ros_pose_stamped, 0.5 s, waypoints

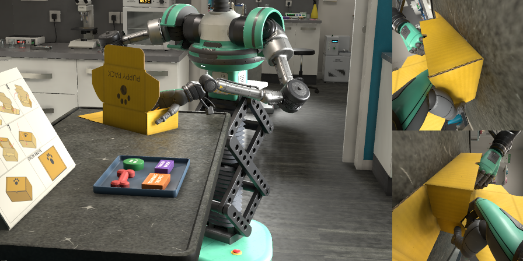R 562 -107 47, 79 -2 -61, 4 100 2, 0, tips 17 37 106, 19 51 108, 7 45 63, -10 43 56, -22 42 51. L 577 107 43, 87 0 -49, 4 100 8, 20, tips 15 -29 124, 21 -64 125, 4 -64 125, -13 -65 122, -28 -67 109. Base. Camera 2000 1317 484, -78 -57 -25, -59 81 2
right_pose: {position: {x: 0.5619, y: -0.1066, z: 0.0473}, orientation: {x: 0.022, y: 0.897, z: -0.002, w: 0.442}}
right_gripper: {position: 0.0000}
right_thumb: {thumb_x: 0.0169, thumb_y: 0.0374, thumb_z: 0.1060}
right_index: {index_x: 0.0194, index_y: 0.0511, index_z: 0.1077}
right_middle: {middle_x: 0.0066, middle_y: 0.0450, middle_z: 0.0628}
right_ring: {ring_x: -0.0104, ring_y: 0.0426, ring_z: 0.0559}
right_little: {little_x: -0.0219, little_y: 0.0418, little_z: 0.0506}
left_pose: {position: {x: 0.5770, y: 0.1070, z: 0.0426}, orientation: {x: 0.037, y: 0.864, z: 0.023, w: 0.502}}
left_gripper: {position: 0.0202}
left_thumb: {thumb_x: 0.0151, thumb_y: -0.0289, thumb_z: 0.1243}
left_index: {index_x: 0.0210, index_y: -0.0643, index_z: 0.1254}
left_middle: {middle_x: 0.0038, middle_y: -0.0639, middle_z: 0.1249}
left_ring: {ring_x: -0.0125, ring_y: -0.0647, ring_z: 0.1221}
left_little: {little_x: -0.0281, little_y: -0.0668, little_z: 0.1088}
base: {forward: 0.0000, left: 0.0000, turn_left: 0.000}

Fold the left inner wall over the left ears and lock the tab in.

right_pose: {position: {x: 0.5652, y: -0.1048, z: 0.0449}, orientation: {x: 0.021, y: 0.899, z: -0.004, w: 0.438}}
right_thumb: {thumb_x: 0.0203, thumb_y: 0.0567, thumb_z: 0.0931}
right_index: {index_x: 0.0232, index_y: 0.0333, index_z: 0.0937}
right_middle: {middle_x: 0.0066, middle_y: 0.0451, middle_z: 0.0628}
right_ring: {ring_x: -0.0106, ring_y: 0.0429, ring_z: 0.0558}
right_little: {little_x: -0.0212, little_y: 0.0410, little_z: 0.0512}
left_pose: {position: {x: 0.5807, y: 0.1088, z: 0.0397}, orientation: {x: 0.036, y: 0.864, z: 0.021, w: 0.502}}
left_gripper: {position: 0.0201}
left_thumb: {thumb_x: 0.0149, thumb_y: -0.0285, thumb_z: 0.1243}
left_index: {index_x: 0.0207, index_y: -0.0641, index_z: 0.1254}
left_middle: {middle_x: 0.0038, middle_y: -0.0649, middle_z: 0.1249}
left_ring: {ring_x: -0.0122, ring_y: -0.0644, ring_z: 0.1218}
left_little: {little_x: -0.0280, little_y: -0.0668, little_z: 0.1087}
base: {forward: -0.0001, left: 0.0001, turn_left: 0.000}
